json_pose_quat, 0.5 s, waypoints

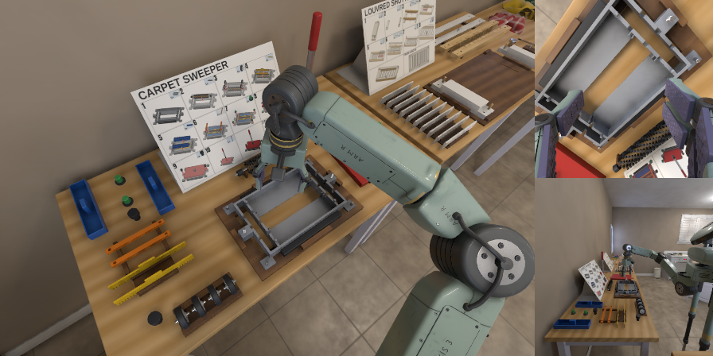R 702 -49 170, -1 0 -100, 46 89 0, 83. Base. Camera 371 85 694, 55 -17 -82, -26 -96 2
{"arm": {"position": [0.702, -0.049, 0.170], "rotation": [0.005, -0.238, -0.971, 0.000], "gripper": 0.083}, "base": [0.000, 0.000, 0.000]}

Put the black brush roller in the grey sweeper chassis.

{"arm": {"position": [0.862, -0.078, 0.101], "rotation": [-0.002, -0.519, -0.855, -0.002], "gripper": 0.057}}
